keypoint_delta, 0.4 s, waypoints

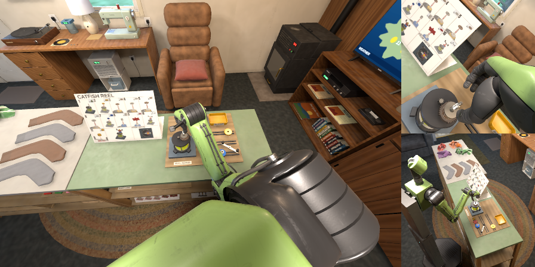R -90 543 408, -2 100 3, -46 -3 89, 44, tips 15 17 124, 24 76 126, 6 77 125, -10 40 66. Base. Head -31 56. Camera 759, 0 83 56, 100 0 0

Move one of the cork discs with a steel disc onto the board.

R501561499503499497499499505t500500500i500500500m500500500r500500500 B500500500 E500500
